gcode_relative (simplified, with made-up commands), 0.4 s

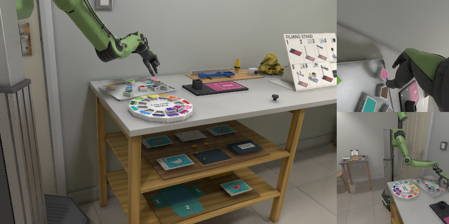R 585 -463 62, -6 -43 -90, 99 -15 1, 28, tips 15 17 124, 15 77 126, 6 44 74, -10 41 66. Base. Camera -992 -649 488, 92 6 -38, 9 -99 6

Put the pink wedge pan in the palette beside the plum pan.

G91 G1 X0.7 Y1.2 Z-0.9 A0.1 B0.2 C0.6 S27.9
